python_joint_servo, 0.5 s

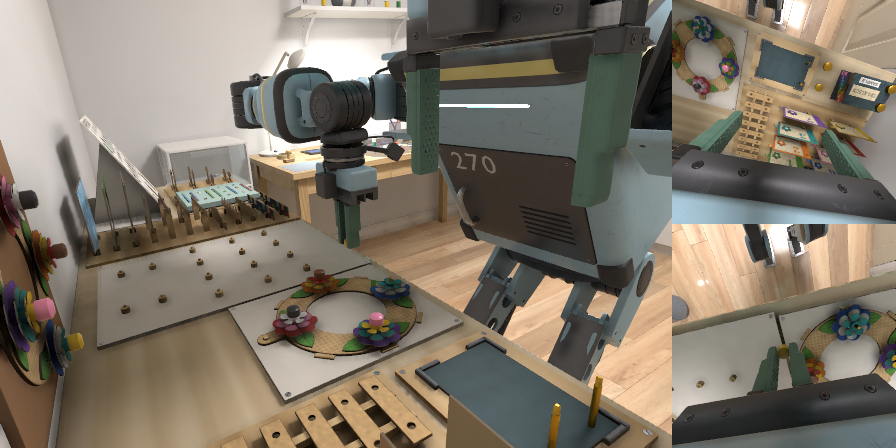R joints 122 31 -90 127 -89 90 -80, 370 -89 59, 0 0 -100, 7 100 0, 16. L joints 152 49 -100 100 -67 100 -128, 489 263 241, 0 0 -100, 0 100 0, 110. Torso joints 358. Base. Camera 712 424 298, -50 -80 -33, -83 55 -7
right.servo_j([2.125, 0.537, -1.578, 2.218, -1.552, 1.566, -1.388])
right.gripper.move(0.016)
left.servo_j([2.649, 0.849, -1.740, 1.752, -1.175, 1.746, -2.234])
left.gripper.move(0.110)
torso.move(0.358)
base.move(0.000, 0.000, 0.000)

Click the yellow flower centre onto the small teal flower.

right.servo_j([2.118, 0.229, -1.580, 1.993, -1.562, 1.559, -1.306])
right.gripper.move(0.000)
left.servo_j([2.652, 0.848, -1.739, 1.751, -1.173, 1.748, -2.233])
torso.move(0.356)
